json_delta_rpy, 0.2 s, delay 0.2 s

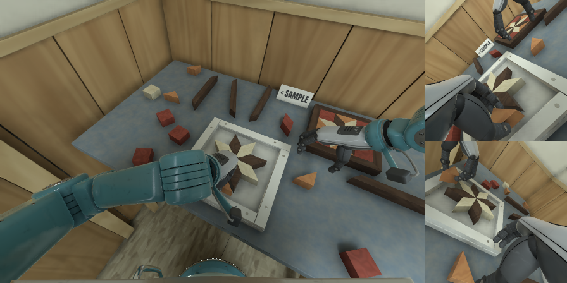R 400 -279 102, 0 1 -100, 71 71 0, 71, tips 15 3 125, 21 89 126, 4 90 126. L 344 -28 84, 0 0 -100, -86 50 0, 25, tips 16 -26 124, 21 -64 125, 4 -68 125. Base. Camera 142 0 517, 61 0 -80, 0 -100 0

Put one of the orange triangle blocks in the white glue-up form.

{"left": {"position": {"x": 0.6, "y": -0.3, "z": -10.3}, "grip": 0.10}}
